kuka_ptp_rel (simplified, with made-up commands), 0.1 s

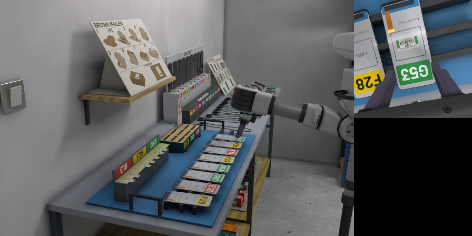R joints 15 101 95 104 99 84 -96, 501 -488 68, 30 -14 -94, -41 -91 0, 59. Torso joints 574. Camera 894 1137 632, -6 -96 -28, -100 6 -1

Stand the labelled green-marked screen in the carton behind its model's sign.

PTP_REL {A1 0.49, A2 0.62, A3 1.02, A4 2.24, A5 2.74, A6 0.38, A7 -3.21}
GRIP(77.4)
